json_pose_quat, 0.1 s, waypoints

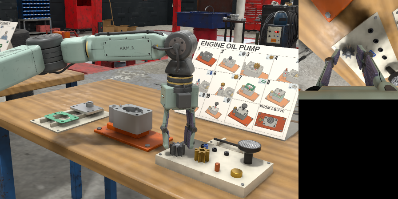R 758 29 65, 0 -1 -100, 98 -20 0, 48. Base. Camera 334 -716 420, 40 87 -28, 91 -41 1
{"arm": {"position": [0.758, 0.029, 0.065], "rotation": [0.001, 0.775, 0.632, -0.003], "gripper": 0.048}, "base": [0.000, 0.000, 0.000]}

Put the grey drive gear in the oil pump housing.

{"arm": {"position": [0.758, 0.029, 0.066], "gripper": 0.027}}
